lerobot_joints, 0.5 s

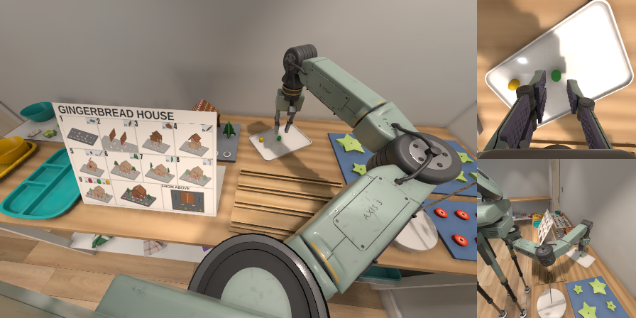R joints 50 100 -81 89 -81 99 -146, 774 -39 918, 1 0 -100, 12 -99 0, 28. Torso joints 616. Base. Head 13 50. Camera 231 17 1341, 63 14 -77, 22 -98 0
{"j1.pos": 49.5, "j2.pos": 99.5, "j3.pos": -80.7, "j4.pos": 89.0, "j5.pos": -80.6, "j6.pos": 98.9, "j7.pos": -145.6, "grip.pos": 23, "t1.pos": 616.3, "forward.pos": 0.0, "left.pos": 0.0, "turn_left.pos": 0.0, "pan.pos": 12.6, "tilt.pos": 50.0}

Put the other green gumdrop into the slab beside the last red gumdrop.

{"j1.pos": 49.7, "j2.pos": 97.6, "j3.pos": -83.0, "j4.pos": 90.5, "j5.pos": -82.6, "j6.pos": 97.1, "j7.pos": -145.0, "grip.pos": 23, "t1.pos": 616.3, "forward.pos": 0.0, "left.pos": 0.1, "turn_left.pos": 0.0, "pan.pos": 12.6, "tilt.pos": 50.0}
